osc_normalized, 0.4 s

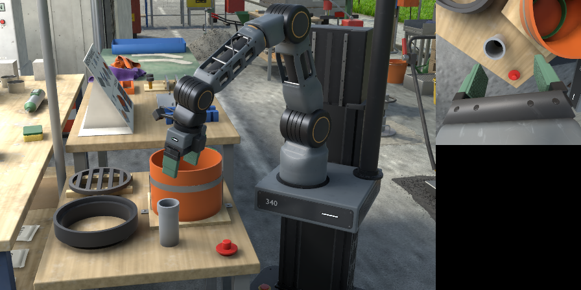R 441 -188 206, -3 -23 -97, -100 4 2, 80. Base. Camera 1423 443 668, -83 -45 -33, -47 88 0

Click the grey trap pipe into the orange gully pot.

[0.148, -0.096, -0.309, 0.290, -0.013, -0.009, -0.70, 0.000, 0.000, 0.000]
